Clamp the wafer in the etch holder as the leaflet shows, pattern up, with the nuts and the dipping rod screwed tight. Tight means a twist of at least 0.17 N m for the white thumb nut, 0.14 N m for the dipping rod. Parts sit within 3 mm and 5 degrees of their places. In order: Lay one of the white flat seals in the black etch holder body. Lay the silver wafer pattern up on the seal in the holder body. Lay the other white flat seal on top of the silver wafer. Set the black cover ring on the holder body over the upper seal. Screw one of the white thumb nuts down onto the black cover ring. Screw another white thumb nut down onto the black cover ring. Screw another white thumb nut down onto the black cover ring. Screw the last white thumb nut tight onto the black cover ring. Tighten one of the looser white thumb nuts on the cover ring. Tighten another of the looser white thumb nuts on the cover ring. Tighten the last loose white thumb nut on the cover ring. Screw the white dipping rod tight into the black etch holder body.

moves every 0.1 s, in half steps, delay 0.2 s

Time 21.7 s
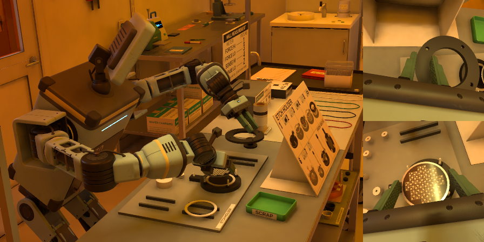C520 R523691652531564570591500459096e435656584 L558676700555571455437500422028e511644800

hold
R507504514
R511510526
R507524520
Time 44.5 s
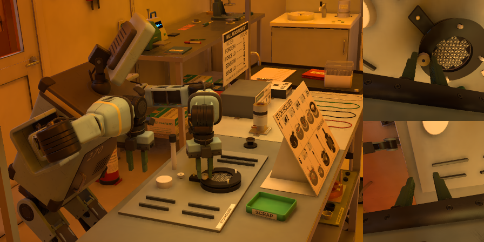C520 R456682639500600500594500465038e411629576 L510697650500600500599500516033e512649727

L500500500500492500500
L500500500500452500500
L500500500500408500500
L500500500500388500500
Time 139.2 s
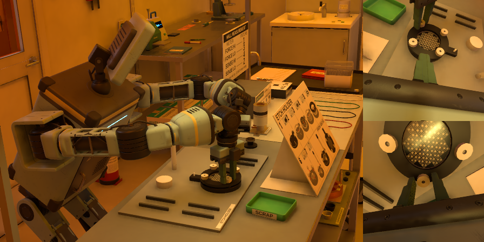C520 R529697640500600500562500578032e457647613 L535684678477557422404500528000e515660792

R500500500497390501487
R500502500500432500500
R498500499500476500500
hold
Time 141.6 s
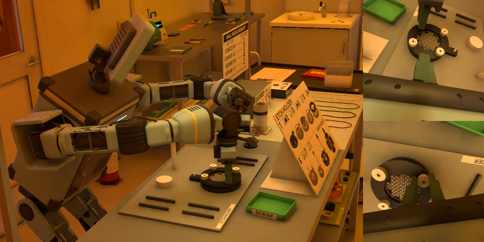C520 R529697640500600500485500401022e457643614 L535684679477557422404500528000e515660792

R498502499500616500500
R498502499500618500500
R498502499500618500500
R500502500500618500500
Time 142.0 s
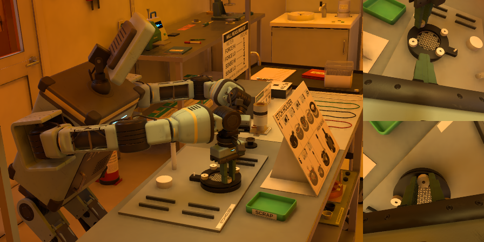C520 R529697640500600500414500449022e456642614 L535684679477557422404500528000e515660791

R500502500500618500500
R500502500500618500500
R500502500501610498500e499486502
R500502500501568498500
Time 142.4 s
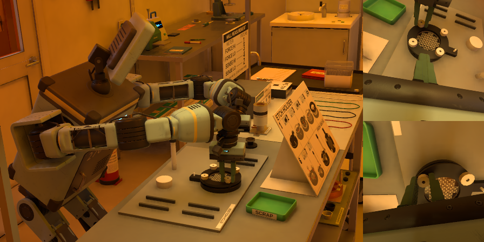C520 R529697640500600500411500546022e456640615 L534684678477557422404500528000e515660791

R500502500500524500500
hold
hold
R500502500500498500510
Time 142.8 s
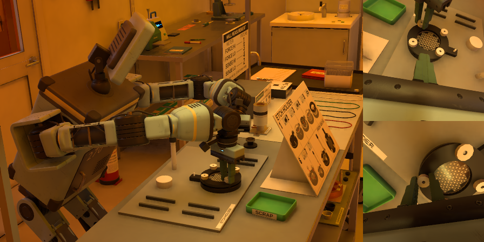C520 R529697640500600500437500578022e456638615 L534684679477557422404500528000e515660792

hold
hold
hold
R500498500500474500500
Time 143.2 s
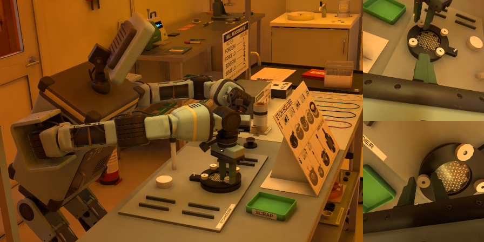C520 R529697640500600500437500578032e456638615 L535684678477557422404500528000e515660791

R500498500500426500500
R502500501500394500500
R501500498500384500500
R500500500500384500500
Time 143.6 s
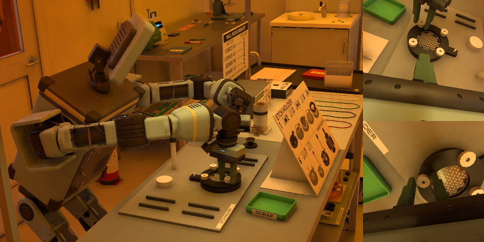C520 R529697640500600500413500550032e456640614 L535684678477557422404500528000e515660792

R500500500500384500500
R502500501500382500500
R503500499498382499500
R500500500500384500500
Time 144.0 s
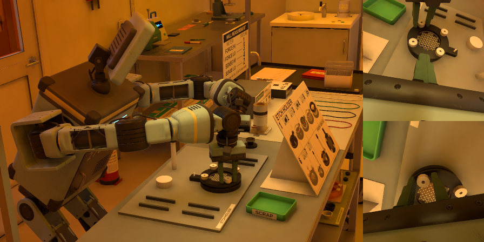C520 R529697640500600500406500465032e456642614 L535684678477557422404500528000e515660792

R500500500500384500500
R500500500500382500500
R500500500498382499500
R502500501500382500500
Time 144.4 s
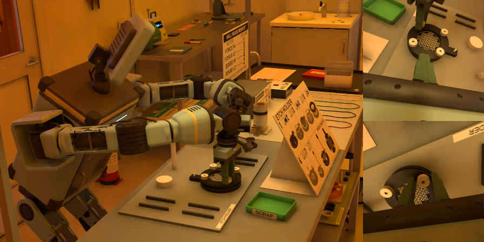C520 R529697640500600500457500410032e457643614 L535684678477557422404500528000e515660792

R501500503500384500500
R499502502500384500500
R498500499500384500500e499498497
R500500500500382500500
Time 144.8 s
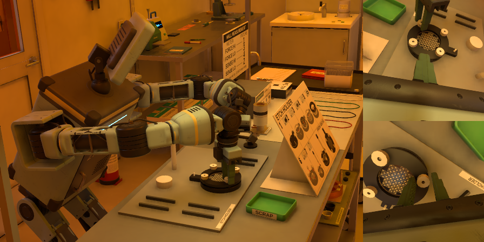C520 R529697640500600500543500410032e457645614 L535684678477557422404500528000e515660792

R500498500500382500500
R499500502499382502500
R500500500498384499500
R500500500500384500500
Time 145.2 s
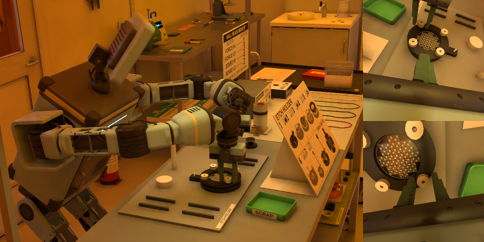C520 R529697640500600500599500488032e457646614 L535684678477557422404500528000e515660791

R498500499500382500500
R499500502500382500500
R500500500500384500500
R500500500499382502500
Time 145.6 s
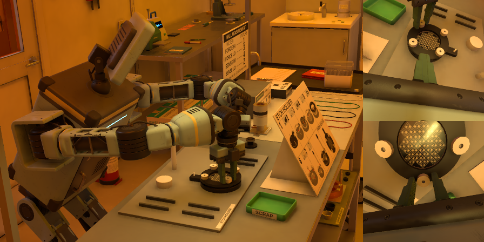C520 R529697640500600500579500561032e457646613 L535684678477557422404500528000e515660791

R501502498497382501500
R500500500500410500487
R500500500500458500500
R500500500500490500500
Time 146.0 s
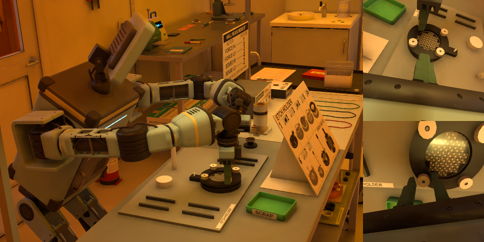C520 R529697640500600500495500600032e457648613 L535684678477557422404500528000e515660791

R500500500
R500500500500526500500
R500500500500574500494
R500500500500606500500e501490503
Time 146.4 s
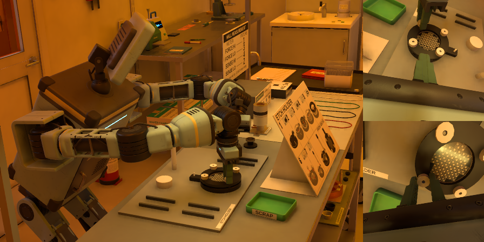C520 R529697640500600500487500599024e457648613 L535684678477557422404500528000e515660791

R500500500500616500500
R500500500500618500500
R500500500500616500500
R502500501501618498500
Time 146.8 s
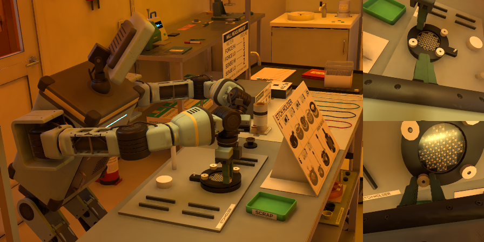C520 R529697640500600500560500580024e457646613 L535684678477557422404500528000e515660792

R502500501501618498500
R502500501500618500500
R502500501500616500500
R500500500501616498500
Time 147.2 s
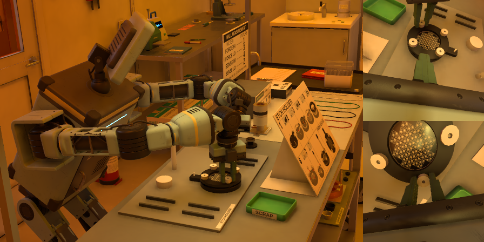C520 R529697640500600500600500503024e457646614 L534684678477557422404500528000e515660791

R500500500501616498500e499488497
R501500498500616500500
R501500498500618500500 L500500500
R501500498500618500500
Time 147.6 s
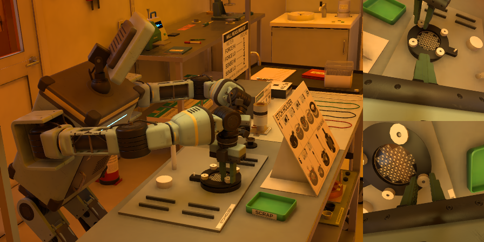C520 R529697640500600500574500433024e457645613 L535684678477557422404500528000e515660791

R501500498500618500500
R501500498500618500500
R501500498500618500500
R501500498500616500500
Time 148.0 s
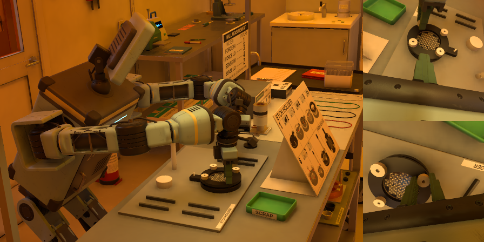C520 R529697640500600500495500400024e457644614 L534684678477557422404500528000e515660791

R501502498500616500500
R499502497500618500500
R499502497500618500500
R498502499500618500500e499488502
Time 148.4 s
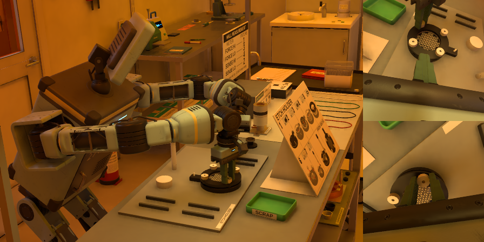C520 R529697640500600500420500440024e457642614 L534684678477557422404500528000e515660791

R498502499500618500500
R498502499500618500500
R498502499500618500500
R498502499500590500500
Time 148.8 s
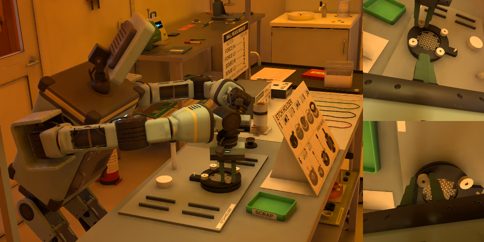C520 R529697640500600500407500536024e456640614 L535684678477557422404500528000e515660791

R498502499500544500500
hold
hold
R498502499500498500510
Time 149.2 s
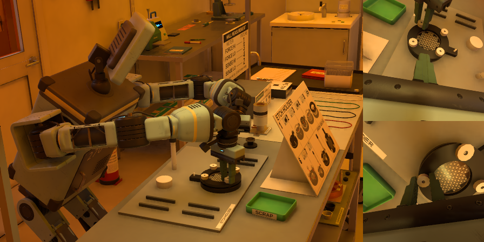C520 R529697640500600500437500578024e456639615 L535684678477557422404500528000e515660791

R498502499500498500509
R500500500
hold
R500500500500492500500
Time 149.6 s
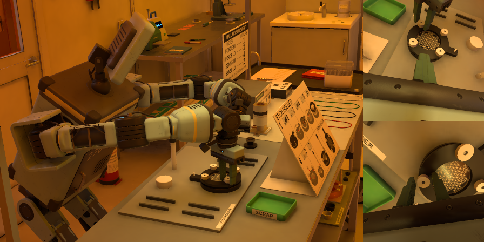C520 R528697640500600500437500578033e456639614 L534684678477557422404500528000e515660791

R500500500499452502500
R500500500499408502500
R500500500500386500500
R501500498500382500500
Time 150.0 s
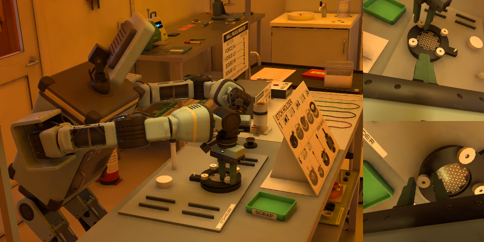C520 R529697640500600500420500560033e456640615 L534684678477557422404500528000e515660791

R500500500500382500500
R502500501500384500500
R502500501500384500500
R500500500500382500500
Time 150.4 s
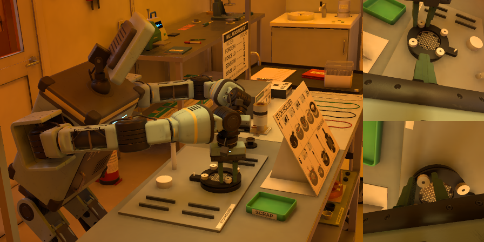C520 R529697640500600500401500486033e456642614 L535684678477557422404500528000e515660791

R500500500500382500500e498502499
R500500500500384500500
R502500501500384500500
R500500500500382500500
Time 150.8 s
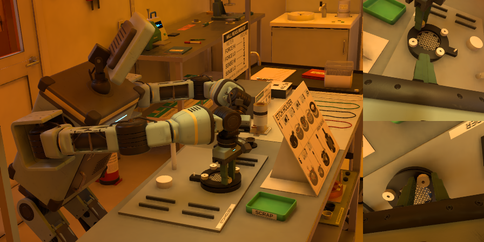C520 R529697640500600500457500410033e457643614 L535684678477557422404500528000e515660791

R500500500500382500500
R500500500500382500500
R500500500500384500500
R499500502500384500500
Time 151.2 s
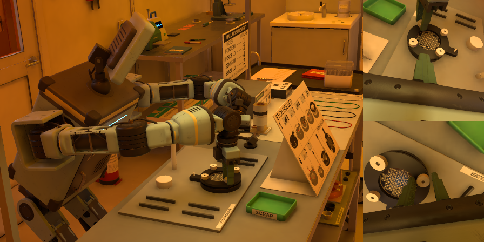C520 R529697640500600500543500410033e457645614 L535684678477557422404500528000e515660791

R499500502500382500500
R500500500500382500500
R500500500500384500500
R500500500500384500500
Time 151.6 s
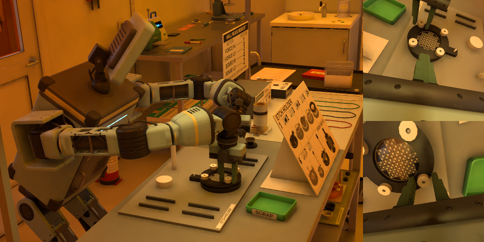C520 R529697640500600500597500477033e457646613 L535684678477557422404500528000e515660791

R500500500500382500500
R500500500500382500500
R500500500500384500500
R500500500498384499500e500494500
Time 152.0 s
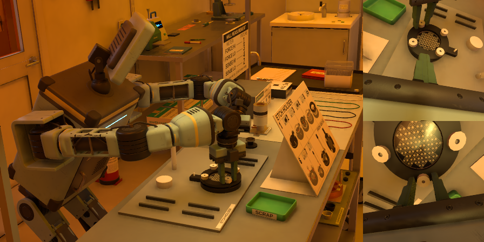C520 R529697640500600500579500561033e457647613 L535684678477557422404500528000e515660791

R498500499498382499500
R498500499499390502487
R500502500499432502500
R501500503500476500500
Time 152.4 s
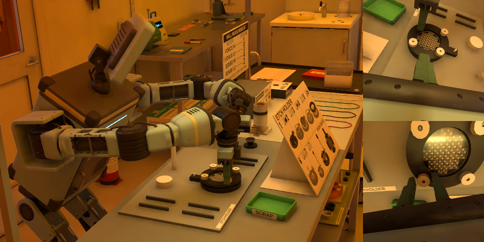C520 R528697640500600500504500600033e457647613 L535684678477557422404500528000e515660791

hold
R500500500500508500500
R500500500500550500494
R502500501500594500500
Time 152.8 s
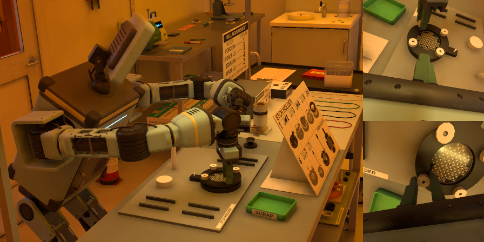C520 R529697640500600500485500599024e457647613 L534684678477557422404500528000e515660791

R502500501500614500500
R502500501500616500500
R502500501500616500500
R500500500501616498500
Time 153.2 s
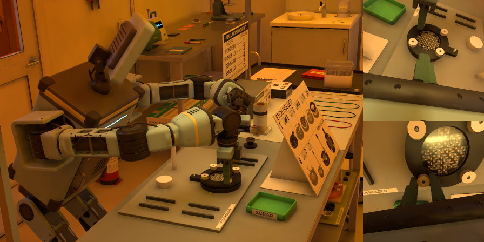C520 R529697640500600500551500586024e457647613 L534684678477557422404500528000e515660791

R500500500501618498500
R500500500500618500500
R500500500500618500500
R500500500500616500500e499488502
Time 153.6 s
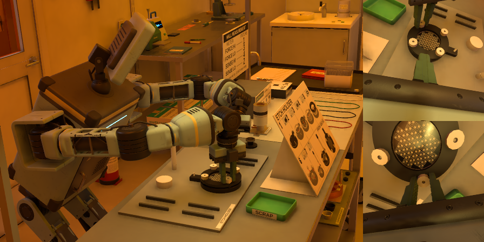C520 R529697640500600500599500515024e457646613 L535684678477557422404500528000e515660791

R500500500500616500500
R500500500500616500500
R500500500500618500500
R500500500500618500500
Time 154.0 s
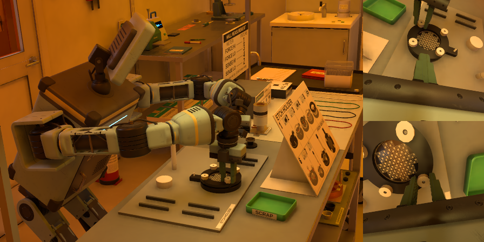C520 R529697640500600500581500442024e457645614 L535684678477557422404500528000e515660791

R498502499501618498500
R498502499501616498500
R498502499500616500500
R498502499499616502500
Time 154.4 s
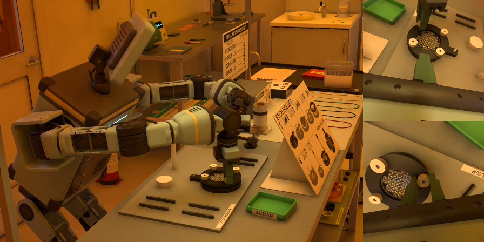C520 R529697640501600500495500400024e457644613 L535684678477557422404500528000e515660791

R498502499500616500500
R498502499500618500500
R498502499502618501500e500486504
R498502499502618501500 Le499492502
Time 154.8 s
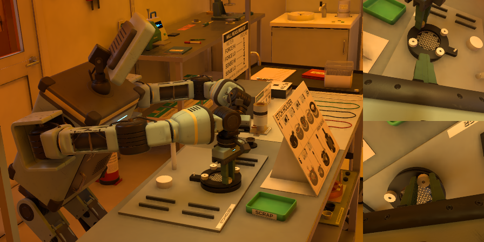C520 R529697640500600500420500440024e457643614 L535684678477557422404500528000e515660791

R498502499500616500500
R497502501500616500500
R497502501500616500500
R499502502500610500500
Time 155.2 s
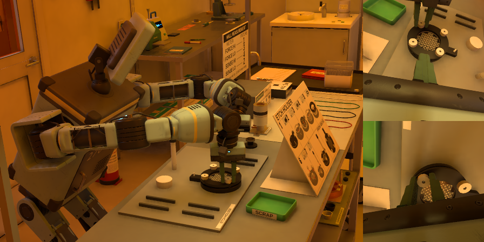C520 R529697640500600500403500524024e456640615 L535684678477557421404500528000e515659792

R500502500500568500500
R500502500500524500500
hold
hold
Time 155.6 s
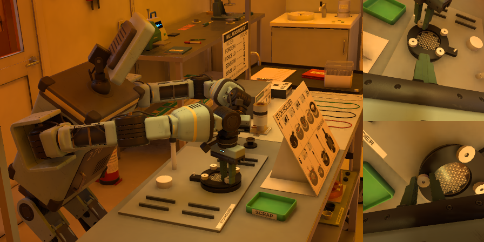C520 R529697640500600500436500577024e456639615 L534684678477557422404500528000e515659792

R500502500500498500510
R500502500500498500509
R500500500
R500498500500500500500
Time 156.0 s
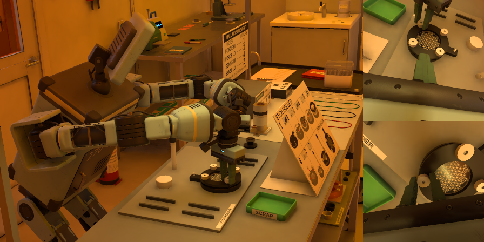C520 R529698640500600500437500577034e456639615 L535684678477557422404500528000e515659792

R500498500500492500500 L500496500
R500500500500454500500 L499472497
R500500500500412500500 L498444495
R500500500500392500500 L496412490
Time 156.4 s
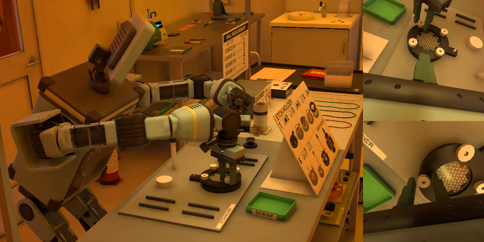C520 R529698640500600500435500576033e456639615 L535684678477557422404500528000e515659792

R500500500500388500500 L491396485
R500500500500388500500 L484414472500502500500
R501500498500388500500 L482458460500504500500
R503500499500388500500 L486528462e506502474
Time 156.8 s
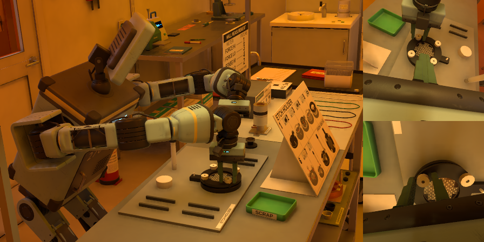C520 R529698640500600500400500501033e456641614 L533664676477557421404500528000e517650787

R503500499500388500500 L489590474
R501500503500388500500 L492620484
R499504502498390499500 L496622490
R500498500498390499500 L497594492
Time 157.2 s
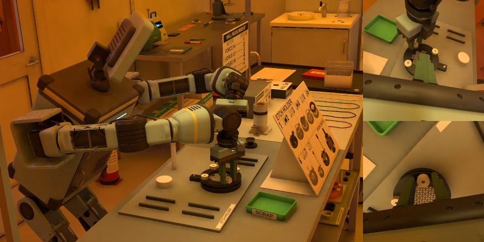C520 R529697640500600501426500433033e457642614 L530670669476558422405500530000e518652783

R501500498500388500500 L497574497500502500500
R500500500500388500500 L499552497e501518503
R500500500500388500500 L500538500e502512501
R499498502499388502500 L500526500
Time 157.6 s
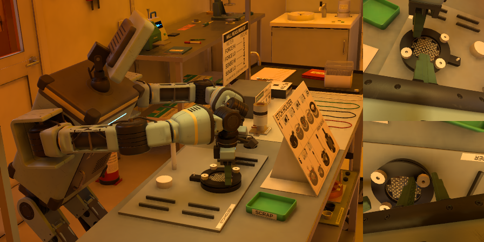C520 R529698640500600500511500401033e457644613 L529693667475557422405500531000e518664783

R501496503500388500500 L500516500
R499504502500388500500 L500516500
R501502498500390500500
R501500498500388500500
